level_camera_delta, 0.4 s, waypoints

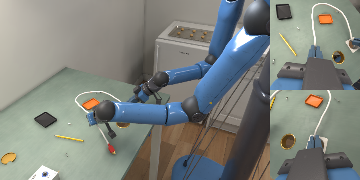R -32 744 934, -71 70 3, 4 0 100, 6. L -175 696 759, -32 73 60, 88 0 48, 6. Base. Camera 772, 0 57 82, 100 0 0

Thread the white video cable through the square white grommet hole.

R503502499500500498494 L500500500500500500494 B500500500
